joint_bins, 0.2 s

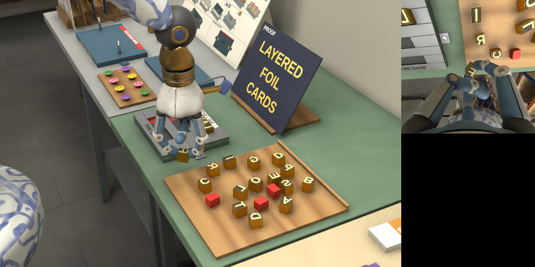R joints 3 29 -23 109 16 45 115, 467 -158 65, 1 1 -100, -87 -50 -1, 29, tips 0 28 103, 17 9 147, -17 8 146. Torso joints 540. Base. Camera -186 -798 689, 62 56 -54, 65 -76 -4

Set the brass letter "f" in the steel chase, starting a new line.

121 133 137 114 123 134 117 24 128 128 128 128 128 128 128 128 128 128 128 128 128
